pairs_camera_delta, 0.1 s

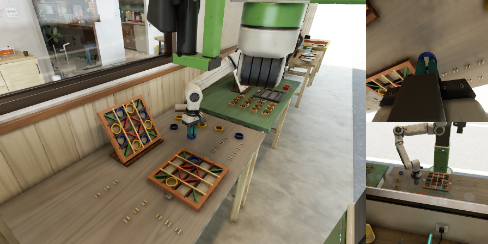R 44 65 1037, -2 86 51, 78 -31 55, 11. Base. Camera 650, 2 -86 -51

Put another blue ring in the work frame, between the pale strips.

position x=-23 y=+21 z=-39 rotation rx=-0.1 ry=+0.0 rz=+0.0 grip=+3
